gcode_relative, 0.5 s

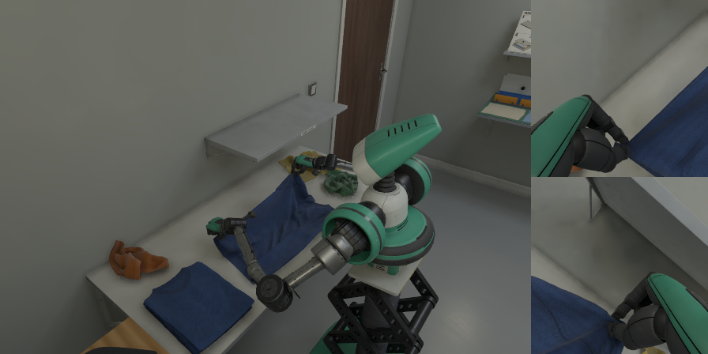R 603 -250 180, 53 6 -84, 84 11 53, 0, tips 15 36 125, 17 51 126, 6 45 62, -10 43 56, -22 42 51. L 605 277 116, 26 -4 -97, -96 14 -26, 0, tips 14 -37 125, 17 -51 125, 6 -45 63, -10 -43 56, -22 -42 51. Base. Camera -347 1074 1170, 55 -64 -53, -77 -64 -2

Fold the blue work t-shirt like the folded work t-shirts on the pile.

T1 G91 G1 X55.5 Y1.5 Z-59.3 A-1.4 B7.8 C0.2 S0.0
T2 G91 G1 X44.0 Y1.1 Z-46.4 A0.4 B5.0 C0.3 S0.0
